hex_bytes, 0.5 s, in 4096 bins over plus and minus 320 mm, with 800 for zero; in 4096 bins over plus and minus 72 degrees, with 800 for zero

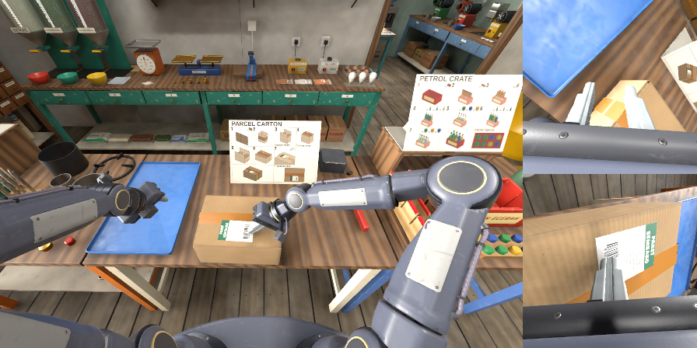R -29 621 362, -62 78 2, -78 -62 3, 0. L -318 529 397, 1 82 57, 70 -41 58, 35. Base. Head 0 45. Camera 1594, 0 71 71, 100 0 0

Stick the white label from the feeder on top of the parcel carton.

8018A1834804802800FF57FD8047FF800800800AE8800800800800800
